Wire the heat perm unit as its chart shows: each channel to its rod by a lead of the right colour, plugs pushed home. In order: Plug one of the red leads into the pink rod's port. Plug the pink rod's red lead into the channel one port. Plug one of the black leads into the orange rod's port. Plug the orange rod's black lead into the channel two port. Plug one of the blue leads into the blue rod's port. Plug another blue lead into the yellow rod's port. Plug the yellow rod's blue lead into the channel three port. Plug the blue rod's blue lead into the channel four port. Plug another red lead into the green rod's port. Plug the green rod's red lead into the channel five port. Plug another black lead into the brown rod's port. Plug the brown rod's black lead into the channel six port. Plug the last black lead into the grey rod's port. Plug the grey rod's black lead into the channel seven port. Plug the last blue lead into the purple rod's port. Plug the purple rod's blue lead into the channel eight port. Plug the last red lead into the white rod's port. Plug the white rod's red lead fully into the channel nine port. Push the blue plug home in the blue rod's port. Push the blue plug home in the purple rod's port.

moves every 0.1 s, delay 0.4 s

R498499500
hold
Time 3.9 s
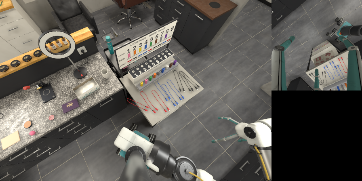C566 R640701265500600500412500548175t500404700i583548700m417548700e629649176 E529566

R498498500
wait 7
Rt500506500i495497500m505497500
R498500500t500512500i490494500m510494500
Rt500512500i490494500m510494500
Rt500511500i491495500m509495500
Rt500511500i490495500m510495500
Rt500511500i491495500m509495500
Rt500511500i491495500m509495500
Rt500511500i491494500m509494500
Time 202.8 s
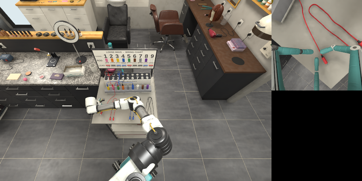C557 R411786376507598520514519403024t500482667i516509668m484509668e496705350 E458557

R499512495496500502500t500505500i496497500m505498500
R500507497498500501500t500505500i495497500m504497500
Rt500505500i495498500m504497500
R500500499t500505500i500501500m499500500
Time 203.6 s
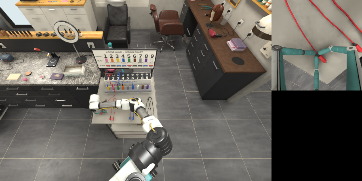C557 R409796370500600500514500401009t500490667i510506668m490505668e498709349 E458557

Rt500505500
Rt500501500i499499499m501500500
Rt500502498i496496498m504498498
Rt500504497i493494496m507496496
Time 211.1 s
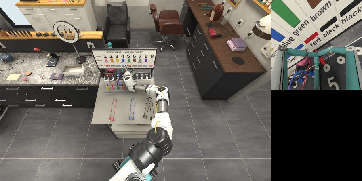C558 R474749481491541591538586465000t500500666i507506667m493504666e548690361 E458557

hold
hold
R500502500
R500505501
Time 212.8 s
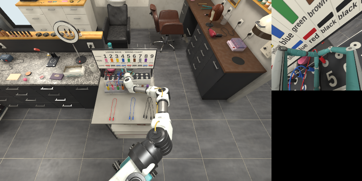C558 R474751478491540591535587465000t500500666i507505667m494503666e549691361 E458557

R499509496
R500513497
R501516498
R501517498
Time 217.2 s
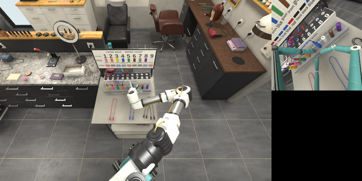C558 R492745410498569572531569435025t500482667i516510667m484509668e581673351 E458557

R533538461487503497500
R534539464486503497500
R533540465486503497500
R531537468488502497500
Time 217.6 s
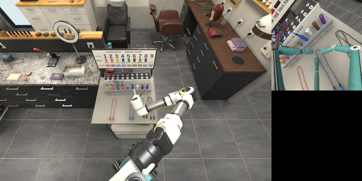C558 R501756394501577563531560426025t500482667i516510667m484509668e586671348 E458557

R528533471489502498500
R518521480
R509509489496501499500
R502502496
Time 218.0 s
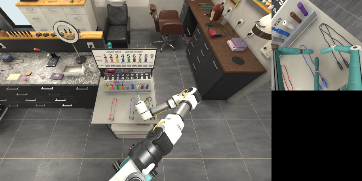C558 R513770380506586551530547417025t500482667i516510667m484509668e590668345 E458557

hold
hold
hold
hold
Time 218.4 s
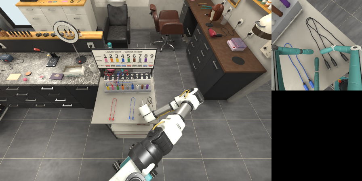C557 R520780372508590542529538412025t500482667i516510667m484509668e592667344 E458557

R499504494493499500500
R498510489485499500500
R497515485480498500500
R496516484478498500500
R495516483478498500500
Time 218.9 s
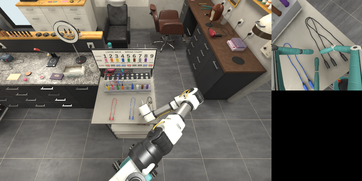C557 R520780372509591541529537412025t500482667i516510667m484509668e591667344 E458557

R495516484478498500500
R495517487481499501500e491504507
R497518489485499500500t500503500i498498500m503499500
R498516493490499500500t500505500i496497500m505497500
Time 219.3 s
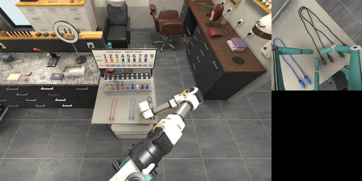C558 R520785367509597523531520407025t500482667i516510667m484509668e591667344 E458557

R500513495t500505500
R500508496t500505500i496498500m504497500
R500503497500500501500t500505500i496498500m504497500
R500500498501500502500t500505500i500500501m505498500
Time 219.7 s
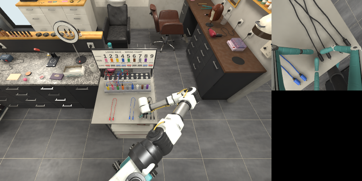C558 R518792361508600501533498406023t500483667i516509667m484509668e588669347 E458557

R500500498502500502500t500505500i501501500m500501499
R501500498502500503500t500505500m498502500
R500500498502500503500t500505500
R500499499502500503500t500504500
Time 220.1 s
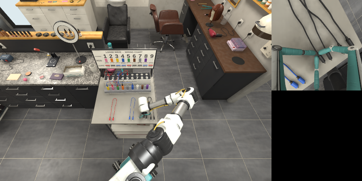C558 R518795360508600496534494406010t500490667i511506667m490505668e586671347 E458557

Rt500504500
Rt500501500i498499500m502499499
Rt500502498i495497498m506497497
Rt500504496i492495496m508495495
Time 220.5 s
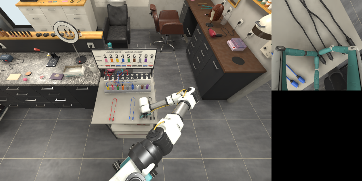C558 R518796360505600498534496406007t500497667i512507667m490506668e588670347 E458557

Rt500505496i492495496m508496496
Rt500504498i494496498m505497498
R500500499i495497498
hold
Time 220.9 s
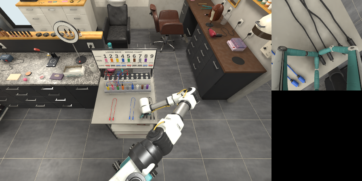C558 R518796360503600499534498406003t500499667i511507667m491505667e588669346 E458557

R500500499t500505497i494496497m505497497
Rm506497497
Rt500506497m506496497
Ri493496497
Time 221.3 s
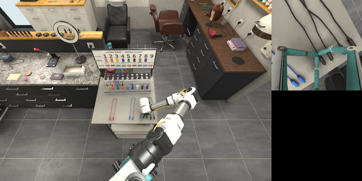C558 R518796360503600499534498406001t500499667i509506667m493504666e588669346 E458557

hold
R500493499t500509494i489493493m511494493
R500481500501500500500t500512491i485490490m515491490
R500469508504499500500t500513491i485490490
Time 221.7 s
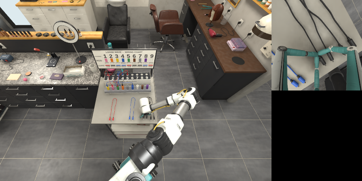C558 R518796361503600499534498406000t500499666i509506666m493504666e588669346 E458557

R501462520510498501500
R502460532516497501500t500509495i490493494m510494494
R503460542520497501500
R503461546522497501500
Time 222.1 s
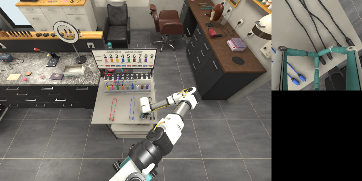C558 R518793361503600500534498406000t500500666i508506666m494504666e589668346 E458557

R503461548523497501500
R503462548523496501500
R503463547524496501500
R502467545524496501500
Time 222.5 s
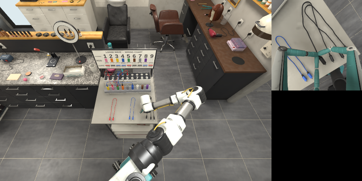C558 R519779374502598518537516408000t500500666i508506666m493504666e593662343 E458557

R502470543524496501500
R502473541524496500500t500510494i488492493m512493493
R502476540524497500500
R502478539524497500500
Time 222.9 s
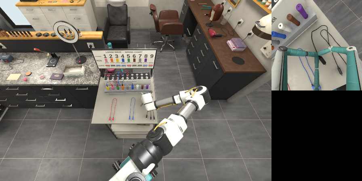C558 R520766392500590543540540417000t500500666i508506666m493504666e596657340 E458557

R502480538524497500500
R501481538524497500500t500510493
R501482538524497500500m513493492
R501485541524497500500t500511493i487492492
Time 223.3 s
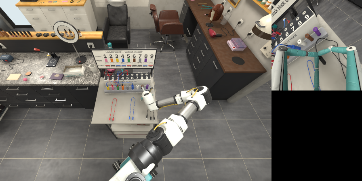C558 R520757409497575566543561433000t500500666i508506666m493504666e597655339 E458557

R501489545523497499500m513492492
R499494545520498499500i487491492
R495500542516498499500t500511492m514492491
R490503532511499500500i486491491
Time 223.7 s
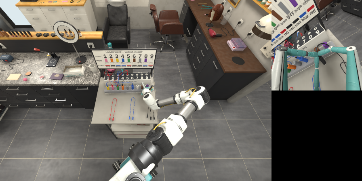C558 R521749424495554584545576454000t500500666i508506666m493504666e596658341 E458557

R485505520t500512492
R485503509m515491491
R489500502i485490491
Rm515491490
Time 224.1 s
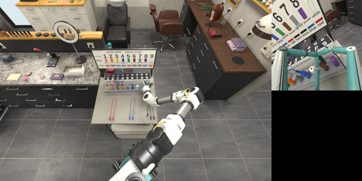C558 R520747440493534594547584473000t500500666i508506666m493504666e591666344 E458557

Rt500513491
hold
hold
hold
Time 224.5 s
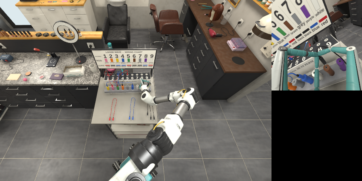C558 R516748444493531595547585476000t500501666i508506666m493504666e587671346 E458557

hold
R500498498
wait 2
R499500496
R499501495
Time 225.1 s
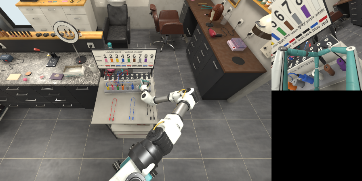C558 R515748444493531595547585476000t500501666i508506666m494504666e587672346 E458557

R498503494
R498503495e496501503
R498504497
R498504500
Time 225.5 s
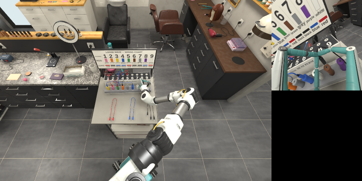C558 R515748443493531595547585476000t500501666i508506666m494504666e587671346 E458557

R498505501
R497506502
R497506502
R498506501
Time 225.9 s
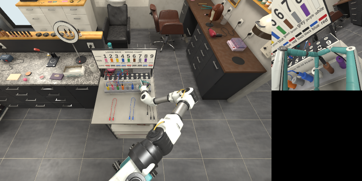C558 R515750442493531595547585476000t500501666i508506666m494504666e586672347 E458557

R499504498
R500501495500500501500
R501500492500501502500
R501499492500501502500
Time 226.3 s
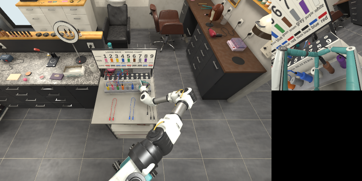C558 R514753443493531595547585476000t500501666i508506666m494504666e585674348 E458557

R501500491500501502500
R501501492500501502500
R501504493
R501508495
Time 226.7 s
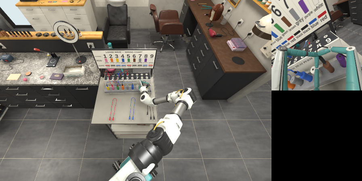C558 R514753443493531595546586476000t500500666i508505666m494503666e585674348 E458557

R501512497
R501515498
R501515498m515492490
R501514497
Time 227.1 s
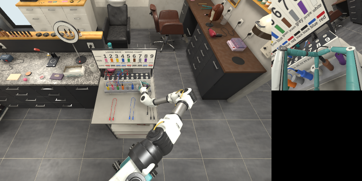C557 R514753441493530595544587475000t500500666i508505666m494503666e585674348 E458557

R501511496
hold
R500507497
R500504498
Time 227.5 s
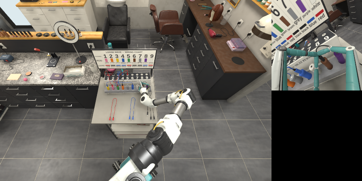C557 R515756442493530595543587475000t500499666i508504666m494502666e584676349 E458557

R500501499
R499499499
R499499499
hold
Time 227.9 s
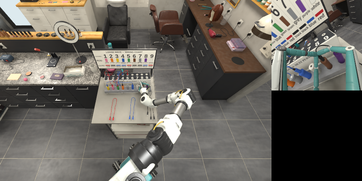C557 R515756442493531595543587475000t500498666i508503666m494501666e584676350 E458557

hold
hold
R500499497t500514491
R501499497t500507495i491495494m509496494
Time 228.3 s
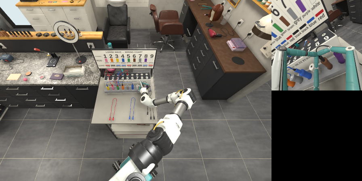C557 R515755441493531595543586475000t500499666i507504666m494502666e585675348 E458557

Rt500493499i501501499m499502499
R501499497t500484501i507505501m491507501
R500498495t500482502i508506502m490508502
R500497492t500487502i507505502
R500496489t500497501i503501501
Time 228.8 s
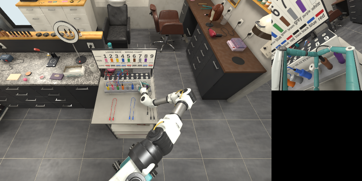C558 R515755441493531595543586475000t500499666i508504666m494502666e585675348 E458557

R501496486t500501500
R501493484
R502490481
R502487475497500500500
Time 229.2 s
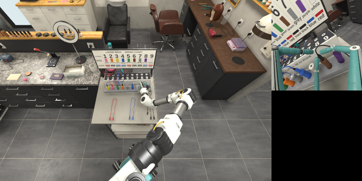C558 R515755439493531595544586475024t500481667i516509667m485509667e585675347 E458557

R504487467493501500500
R506490460487502500500
R508495456481503500500
R509499454478503500500
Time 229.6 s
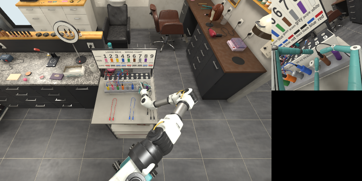C558 R515754435493531595544586475025t500481667i516509668m484509667e586673346 E458557

R509502453476503499500
R510506452476503499500
R510511452476504499500
R511520452476504499500
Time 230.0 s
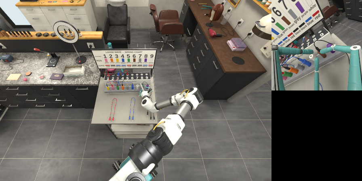C558 R517752422495543590543582463025t500481667i516509668m484509667e592666344 E458557

R511529452477504499500
R511538455478504499500
R511544458479504499500
R510544462481504498500
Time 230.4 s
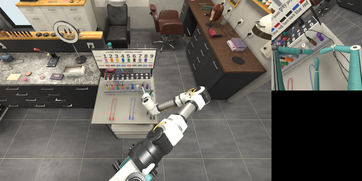C558 R521755406498566575542569440025t500481667i516509668m484509667e596657340 E458557

R509540468484503498500
R506526478490502499500
R504513488
hold
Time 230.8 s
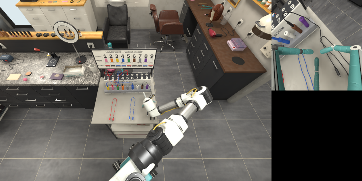C557 R525769389502583555539550423025t500481667i516509668m484509667e597656339 E458557

R499499498499500500500
hold
hold
hold
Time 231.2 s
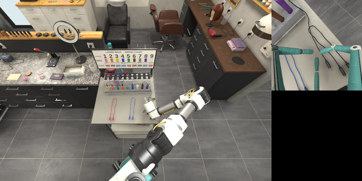C558 R528780380505590543537538415025t500481667i516509668m484509667e596659340 E458557

R500505494493500501500
R500512488486500501500
R500517485481500502500
R499518483479500502500
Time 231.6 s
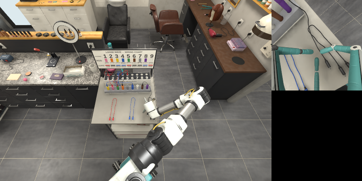C558 R528780380505591542537537415025t500481667i516509668m484509667e596659340 E458557

R499518483479500503500
R499518483480501503500
R499517486484501502500
R499517490488500501500t500503500i497499500m502499500
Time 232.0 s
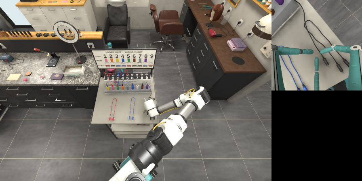C557 R528784377504595530537527411025t500481667i516509668m484509667e596659340 E458557

R499515493493500501500t500505500i495498500m504498500
R499512496496500501500t500505500i495498500m504498500
R500507497498500500500t500505500i496497500m504498500
Rt500505500i496497500m504498500
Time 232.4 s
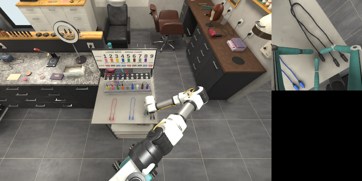C558 R528791370501600508536507407025t500481667i516509668m484509667e594660342 E458557

Rt500504500i499499499m504498500
Rt500504501m499500500
Rt500504501i500501500
Rt500504501
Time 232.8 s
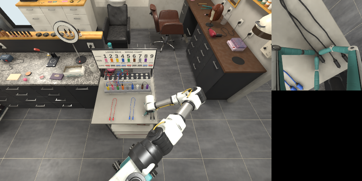C558 R527796368500600501536501407014t500488667i511507668m488507667e593663343 E458557

Rt500505501
Rt500505501
Rt500499500i499499499m501500500
Rt500501498i495497497m505498498
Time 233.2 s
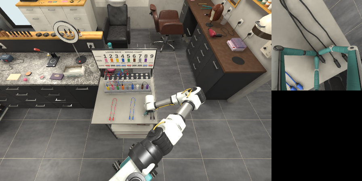C558 R527796368500600500536500407010t500493667i511507668m488506668e593663343 E458557

Rt500504497i492495496m507496496
Rt500506497i491494496m508496496
Rt500504498i493495497m504498498
Rt500503499i495496498
